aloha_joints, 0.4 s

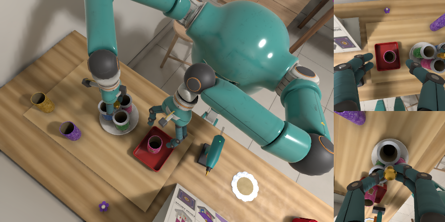R joints -30 144 70 94 -61 84 18, 504 -221 147, 1 1 -100, -88 -48 -1, 21, tips 0 -19 145, 12 18 145, -12 20 146. L joints 140 45 -76 104 -89 90 -6, 498 -28 203, 41 -5 -91, -13 -99 0, 72, tips 0 46 145, 12 -44 146, -12 -44 146. Torso joints 351. Base. Camera 671 33 812, -36 -14 -92, -60 79 12
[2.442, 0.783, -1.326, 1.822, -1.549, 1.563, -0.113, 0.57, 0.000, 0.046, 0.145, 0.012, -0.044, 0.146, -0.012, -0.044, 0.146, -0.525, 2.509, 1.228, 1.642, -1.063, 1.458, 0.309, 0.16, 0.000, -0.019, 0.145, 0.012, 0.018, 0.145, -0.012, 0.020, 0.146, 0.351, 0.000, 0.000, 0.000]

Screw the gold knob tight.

[2.441, 0.783, -1.326, 1.823, -1.550, 1.563, -0.113, 0.58, 0.000, 0.046, 0.145, 0.012, -0.044, 0.146, -0.012, -0.044, 0.146, -0.467, 2.521, 1.146, 1.645, -1.024, 1.426, 1.254, 0.05, 0.000, -0.006, 0.140, 0.012, 0.010, 0.143, -0.012, 0.010, 0.143, 0.351, 0.000, 0.000, 0.000]
